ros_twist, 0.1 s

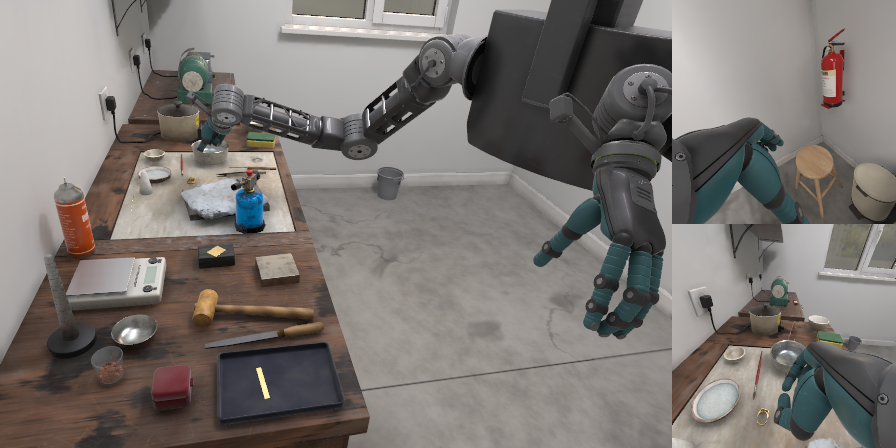R 363 -768 907, 34 -33 -88, -71 -70 -1, 0, tips 17 36 106, 19 56 108, 7 43 69, -10 41 62. L 450 226 1110, 29 -17 -94, -63 -78 -6, 96, tips 15 12 123, 21 -106 124, 4 -106 125, -13 -107 122. Base. Camera 927 320 1401, -62 -60 -51, -73 68 9

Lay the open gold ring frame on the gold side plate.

right_twist: {linear: {x: 0.000, y: 0.005, z: -0.157}, angular: {x: 0.00, y: 0.00, z: 0.00}}
right_gripper: {position: 0.022}
right_thumb: {thumb_x: 0.008, thumb_y: 0.002, thumb_z: 0.012}
right_index: {index_x: -0.003, index_y: 0.023, index_z: 0.002}
right_middle: {middle_x: 0.000, middle_y: 0.000, middle_z: 0.000}
right_ring: {ring_x: 0.000, ring_y: 0.000, ring_z: 0.000}
left_twist: {linear: {x: 0.000, y: 0.000, z: 0.000}, angular: {x: 0.00, y: 0.00, z: 0.00}}
left_gripper: {position: 0.096}
left_thumb: {thumb_x: 0.000, thumb_y: 0.000, thumb_z: 0.000}
left_index: {index_x: 0.000, index_y: 0.000, index_z: 0.000}
left_middle: {middle_x: 0.000, middle_y: 0.000, middle_z: 0.000}
left_ring: {ring_x: 0.000, ring_y: 0.000, ring_z: 0.000}
cmd_vel: {linear: {x: 0.000, y: 0.000}, angular: {z: 0.00}}
